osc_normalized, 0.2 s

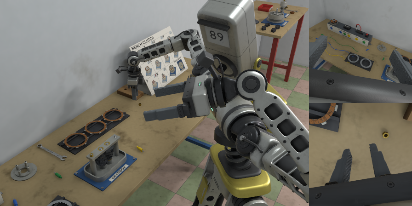R 300 -563 94, 0 1 -100, -32 -95 0, 32. L 344 260 570, 90 -31 -29, -36 -93 -11, 110. Base. Camera 453 856 956, -15 -83 -54, -98 18 -1

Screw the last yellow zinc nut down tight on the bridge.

[-0.101, -0.202, -0.113, -0.010, 0.005, 0.122, 0.41, 0.000, 0.000, 0.000, 0.000, 0.000, 0.000, -1.00, 0.000, 0.000, 0.000]
